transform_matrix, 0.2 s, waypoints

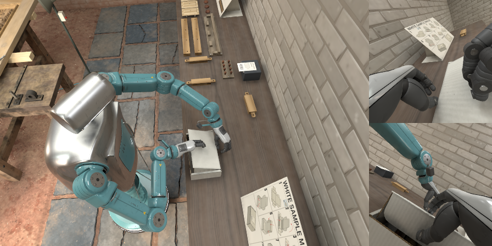R 465 6 956, 47 29 -83, 87 2 50, 62, tips 15 8 124, 21 84 125, 5 84 125. L 594 1 915, -13 -24 -96, -69 72 -9, 14, tips 14 -33 124, 21 -63 125, 4 -62 125. Base. Camera 419 -565 2058, 0 55 -83, 99 -9 -6
right matrix: -0.163 0.866 0.472 0.465 0.958 0.024 0.287 0.006 0.238 0.499 -0.834 0.956; gripper: 0.062; thumb: 0.015 0.008 0.124; index: 0.021 0.084 0.125; middle: 0.005 0.084 0.125
left matrix: -0.710 -0.693 -0.126 0.594 -0.656 0.716 -0.239 0.001 0.256 -0.087 -0.963 0.915; gripper: 0.014; thumb: 0.014 -0.033 0.124; index: 0.021 -0.063 0.125; middle: 0.004 -0.062 0.125
base: 0.000 0.000 0.000

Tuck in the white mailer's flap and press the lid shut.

right matrix: -0.119 0.934 0.335 0.468 0.958 0.019 0.287 0.005 0.262 0.356 -0.897 0.944; gripper: 0.047; thumb: 0.014 0.014 0.124
left matrix: -0.715 -0.687 -0.130 0.593 -0.650 0.721 -0.238 0.001 0.257 -0.086 -0.963 0.914; gripper: 0.017; thumb: 0.018 -0.029 0.125; middle: 0.004 -0.063 0.125
